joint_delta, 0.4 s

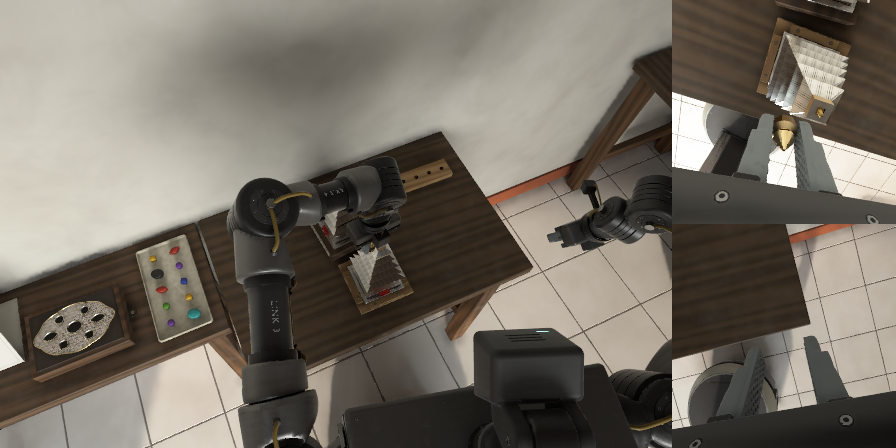R joints 106 68 -115 124 -63 -14 -49, 476 -400 1052, 35 8 -93, 20 -98 0, 36. L joints 102 3 -111 88 -71 13 14, 525 42 1051, -1 1 -100, 34 -94 -1, 20. Torso joints 847. Base. Camera 39 190 2095, 47 -6 -88, -17 -99 -2

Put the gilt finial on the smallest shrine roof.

R498499499499502498499500 L500437475420519531578480 T502 B500500500
